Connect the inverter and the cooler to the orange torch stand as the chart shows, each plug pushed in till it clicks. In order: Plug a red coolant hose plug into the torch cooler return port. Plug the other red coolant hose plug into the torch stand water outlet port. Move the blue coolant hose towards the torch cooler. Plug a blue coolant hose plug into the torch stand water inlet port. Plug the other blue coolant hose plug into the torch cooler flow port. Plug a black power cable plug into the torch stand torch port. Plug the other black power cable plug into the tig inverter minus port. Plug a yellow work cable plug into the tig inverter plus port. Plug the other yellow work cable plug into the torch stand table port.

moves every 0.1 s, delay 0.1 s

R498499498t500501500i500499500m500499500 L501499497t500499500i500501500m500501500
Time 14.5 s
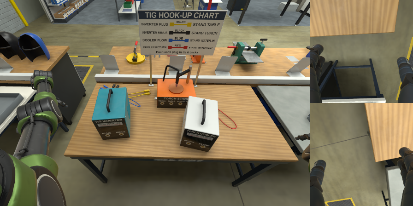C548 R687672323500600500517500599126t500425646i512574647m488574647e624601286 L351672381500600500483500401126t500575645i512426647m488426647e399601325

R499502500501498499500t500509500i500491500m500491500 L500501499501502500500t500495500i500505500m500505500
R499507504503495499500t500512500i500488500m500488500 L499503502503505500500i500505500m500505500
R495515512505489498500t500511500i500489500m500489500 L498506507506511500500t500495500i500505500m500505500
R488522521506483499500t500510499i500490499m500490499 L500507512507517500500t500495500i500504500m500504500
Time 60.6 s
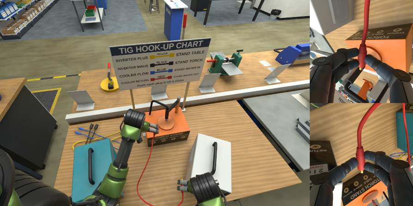C548 R532694288460589523409458505008t500486644i512512646m488511646e567655199 L498677355560576523421555526008t500514645i512488645m488490646e451661265

R524562473496512492500 L517527483496495497500
R525562475497512491500 L516526483496494497500
R524559479498511491500 L515523485496495497500
R522552481498510491500 L513521486497496497500
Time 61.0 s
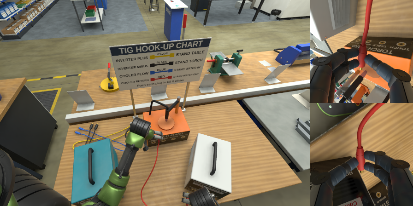C548 R542718278473593524408468522008t500486644i512512646m488511646e572650189 L505688348562575524421559517008t500514645i512488645m488490646e449662258

R517540486499507493500 L510515489498497497500
R512527490499505494500 L507511492
R506514494 L503505496499498499500t500478490i500518492m500518491
hold
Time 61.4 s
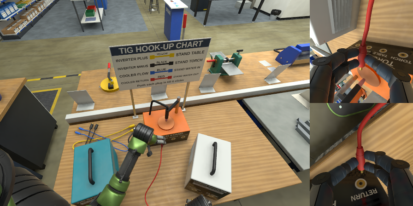C548 R547729275482595524408475529008t500486644i512512646m488511646e573649189 L508692346563574524422562514008t500514645i512488645m488490646e448662256

R500501499
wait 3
R500499502
R502499506501500500500
R504500512
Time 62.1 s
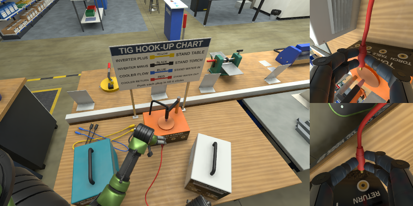C548 R547730275482595524408475529008t500486644i512512646m488511646e573650189 L508692346563574524422562513008t500514645i512488645m488490646e448662256

R506500518
R506500521501501500500
R507499521
R506499518
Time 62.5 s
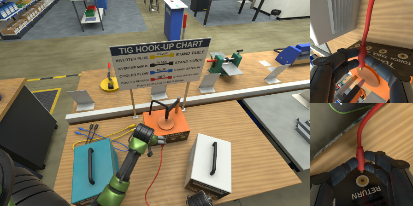C548 R549730280482595525408475529008t500486644i512512646m488511646e568651191 L508692346563574524422562513008t500514645i512488645m488490646e448662256

R505499514
R504499510
R503500508
R502500505
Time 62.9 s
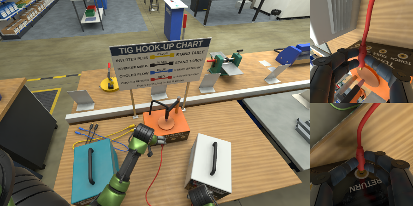C548 R551730286482595526408475530008t500486644i512512646m488511646e563654194 L508692346563574524422562513008t500514645i512488645m488490646e448662256

R501499504
hold
hold
R500500502501500500500
